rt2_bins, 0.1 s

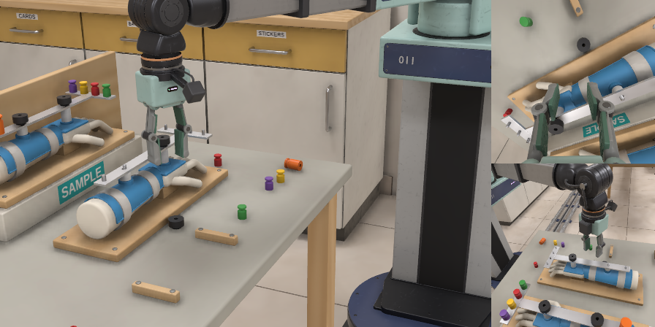R 727 -311 98, 0 0 -100, 89 -45 0, 39. Camera 1678 292 516, -84 -41 -37, -43 90 -2

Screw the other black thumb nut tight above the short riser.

0 135 134 118 128 128 148 152
